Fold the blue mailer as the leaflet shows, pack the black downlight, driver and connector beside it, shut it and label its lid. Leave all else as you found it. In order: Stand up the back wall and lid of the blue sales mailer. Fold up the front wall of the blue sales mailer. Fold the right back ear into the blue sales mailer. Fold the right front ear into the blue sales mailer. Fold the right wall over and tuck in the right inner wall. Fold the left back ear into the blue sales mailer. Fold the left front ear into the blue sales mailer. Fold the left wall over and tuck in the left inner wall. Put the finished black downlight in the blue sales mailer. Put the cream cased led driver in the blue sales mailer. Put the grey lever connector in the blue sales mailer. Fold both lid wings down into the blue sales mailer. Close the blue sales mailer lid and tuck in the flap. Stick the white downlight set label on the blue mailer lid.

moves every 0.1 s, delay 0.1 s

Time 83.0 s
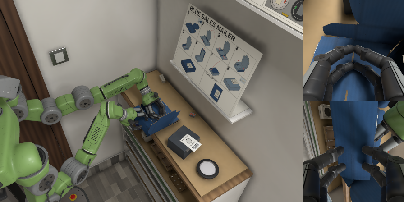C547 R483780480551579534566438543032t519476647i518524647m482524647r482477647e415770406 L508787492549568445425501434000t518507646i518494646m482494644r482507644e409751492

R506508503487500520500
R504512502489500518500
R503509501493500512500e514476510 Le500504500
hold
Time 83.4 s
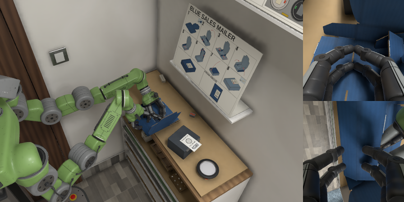C547 R484782481532593521577462551032t519476647i518523646m482523646r482477647e423759413 L508787493549568445425501434000t518507646i518494646m482494644r482507644e409751492

hold
Lr500499500
Ri500500501
Rm500501501
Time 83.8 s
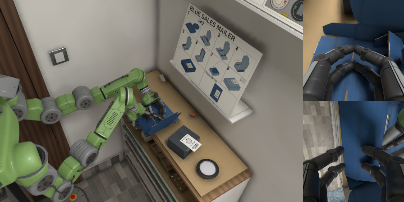C547 R484782481528594519579466552031t519476647i518523646m482523646r482477647e424756414 L508787492548568445425501434000t518507646i518494646m482494645r482507645e409750492

hold
Rm500502501
hold
Ri500502501
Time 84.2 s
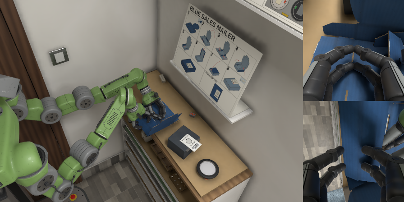C547 R484783481528594519579466552030t519476647i518522646m482522646r482477647e424756414 L508787492548568445425500434000t518507646i518494646m482494645r482507645e409750492

Rm500503501
Rm500503502
Ri500502502
hold
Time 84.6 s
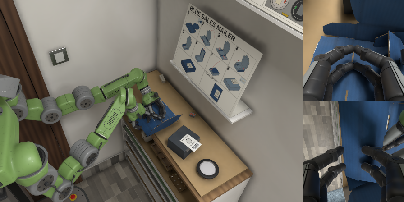C547 R484783481528594519579467552031t519476647i518523646m482523646r482477647e424756414 L508787492548568445425500434000t518507646i518494646m482494645r482507645e409750492

Ri500502501
Ri500502501m500503501
hold
Ri500502501m500503501
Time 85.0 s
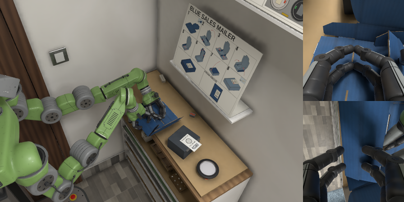C547 R484783481528594519579467552031t519476647i518523647m482523647r482477647e424756414 L508787492548568445424500434000t518507646i518494646m482494645r482507645e409750492

hold
hold
Ri500502500
hold
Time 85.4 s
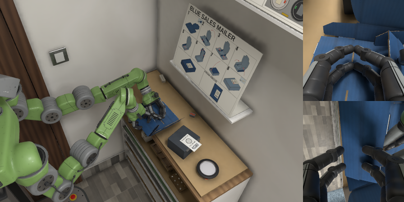C547 R484783481527594519579467552032t519476647i518524647m482524647r482477647e424756414 L508787493548568445424500434000t518507646i518494646m482494645r482507645e409750492

hold
hold
hold
Ri500501500m500502500 Lm500501500
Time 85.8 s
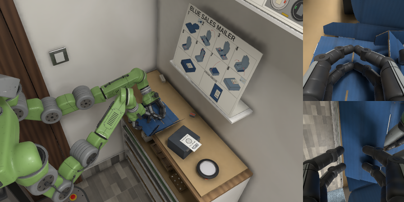C547 R484783481527594518579467552032t519476647i518524647m482524647r482477647e424756414 L508787493548568445424500434000t518507646i518494646m482494645r482507645e409750492

Lm500501500
Lm500501500
Lm500500501
R499502499502500496500i500500501m500501501 Lm500499500r500499500
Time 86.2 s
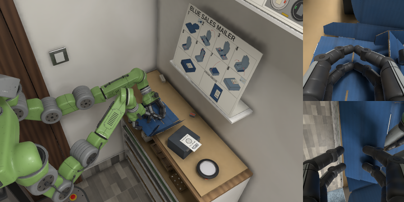C547 R484784481527594518579467552033t519476647i518524647m482524646r482477647e424756414 L508787493548568445424500434000t518507646i518494646m482494645r482507645e409750492

R496497497508500487500i500500501 Lm500499500
R492493495513500479500i500499500 Lm500499500
R489491493516500476500m500499500 L498510499m500500501
R488493492516501476500
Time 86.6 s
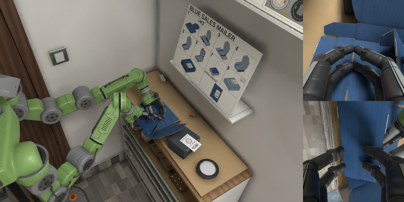C547 R482781480545584530570446547032t519476647i518524647m482525647r482477647e414769405 L508787492549568445425501434000t518507646i518494646m482494644r482507644e409751492

R488494491516502478500
R487495490517504481500m500499500
R486496488518506486500
R485497486520508491500
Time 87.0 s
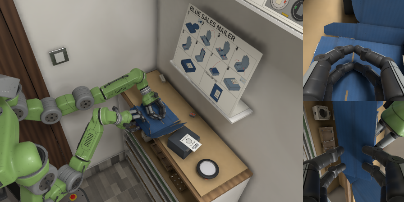C547 R478778476567560545553420528031t519476647i518523647m482524647r482477647e402783390 L508787493549568445425501434000t518507646i518494646m482494644r482507644e409751492

R485497486522510496500
R486497486523512502500
R487497488524513508500
R489496491525514512500
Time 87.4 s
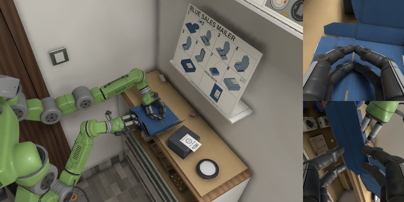C547 R473777471574545550553415499031t519476647i518523647m482523647r482477647e396788381 L508787492549568445425501434000t518507646i518494646m482494644r482507644e409751492

R489495495525515514500
R490494498524515516500
R491492501523515517500e504507511 Le500503500
R492490505523514517500
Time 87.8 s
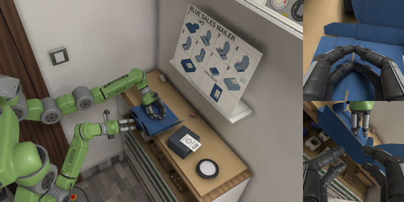C547 R468775469575543550564434460031t519476647i518523647m482523647r482477647e394788378 L508787492549568445425501434000t518507646i518494646m482494644r482507644e409751492

R492490507522514518500
R494490507518512515500
R497495504510507509500
R499499501
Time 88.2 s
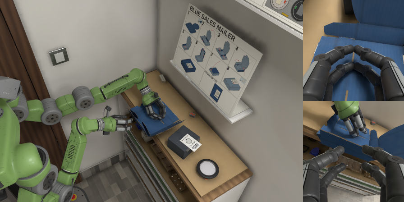C547 R465771471574546548565466432031t519476647i518523647m482523647r482477647e396789383 L508787493549568445425501434000t518507646i518494646m482495644r482508644e409751492

hold
hold
L495498502501498502500t500500499i500502499m500498501r500500501
L491486506501495503500t500509501i500492501m500489502r500509502
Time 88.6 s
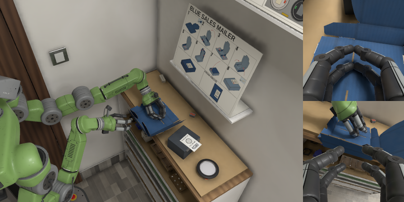C547 R465771471574547548565470430031t519476647i518523647m482523647r482477647e396788384 L508787493549568445425501434000t518507646i518494646m482494645r482507644e408751492

L487477511502488505500t500520501i500480501m500479502r500519502
L483473514504483507500t500522501i500476501m500478501r500521501
L479477516506479508500t500514500i500483500
L479481517506476509500m500493500r500507500
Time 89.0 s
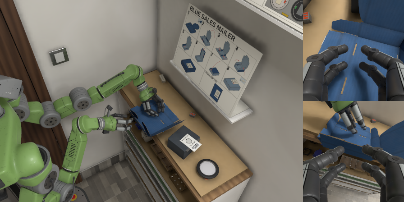C547 R465771471574547548565470430031t519476647i518523647m482523647r482477647e396788384 L504780497552573455436498423030t518525647i518478647m482477647r482523647e404751490

L480486517505473511500i500498500m500498500r500502500
L482489516505471511500t500499500
L484493515504470510500i500501500m500501500
L485495513503469509500r500499500
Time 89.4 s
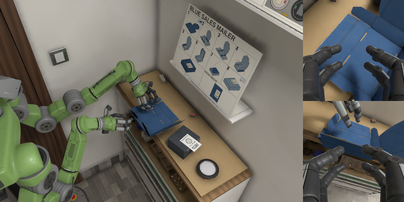C547 R465771471574547548565470430031t519476647i518523647m482523647r482477647e396788384 L495774506553584484473498404043t518529647i518470647m482470647r482529647e397751484

L487498511502469509500
L490500509502469508500t500499500i500501499m500501500
L492502509501469507500r500499500
L493503508501471506500
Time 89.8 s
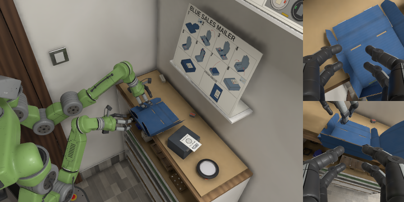C547 R465771471574547548565470430031t519476647i518523647m482523647r482477647e396788384 L490774511544589507517500401041t518528647i518472647m482471647r482529647e397749479

L493507507501475506500
L494511505501480505500
L495514504501484503500
L496517503500488502500
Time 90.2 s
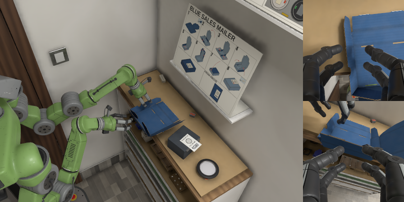C547 R465771471574547548565470430031t519476647i518523647m482523647r482477647e396788384 L487777514534592520546502411040t518528647i518472646m482472647r482528647e398747478

L498521501
L499522500500498501500
L499516499
L499506499
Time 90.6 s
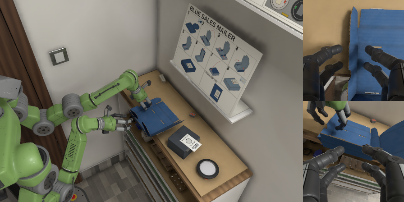C547 R465771471574547548565470430031t519476647i518523647m482523647r482477647e396788384 L487785515529593523556503417040t518528647i518472646m482472647r482528647e398750477

hold
hold
hold
hold
L500499501
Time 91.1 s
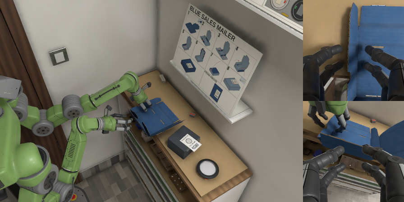C547 R465771471574547548565470430031t519476647i518523647m482523647r482477647e396788384 L487787515529593523556503417040t518528647i518472646m482472647r482528647e398751477

hold
hold
hold
L500499498t500497500i500502500m500503500r500497500
L501499496t500495500i500504500m500505500r500495500
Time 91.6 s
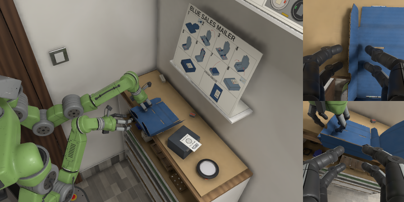C547 R465771471574547548565470430031t519476647i518523647m482523647r482477647e396788384 L487786515529593523556503417039t518527647i518472646m482472647r482528646e399751477

L501500495t500495500m500505500
L501500496t500495500i500504500m500505500r500495500
L501499497t500495500i500504500m500505500r500495500
L501499498t500495500i500504500m500505500r500495500
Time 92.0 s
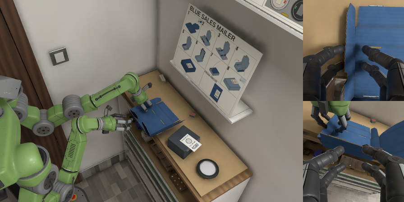C547 R465771471574547548565470430031t519476647i518523647m482523647r482477647e396788384 L488786514529593523556503417028t518521647i518477646m482478647r482522646e399750476

L500500498t500495500i500504500m500505500r500495500
L500500498t500495500i500504500m500505500r500495500
Lt500495500i500504500m500505500r500495500
Lt500495500i500504500m500505500r500495500
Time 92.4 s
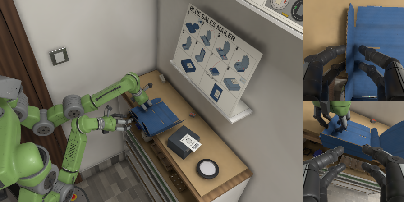C547 R465771471574547548565470430031t519476647i518523647m482523647r482477647e396788384 L488787513529593523556503417017t518514646i518481646m482484647r482516647e399750476

Lt500495500i500504500m500505500r500495500
Lt500495500i500504500m500505500r500495500
Lt500495500i500504500m500505500r500495500
Lt500495500i500505500m500505500r500495500
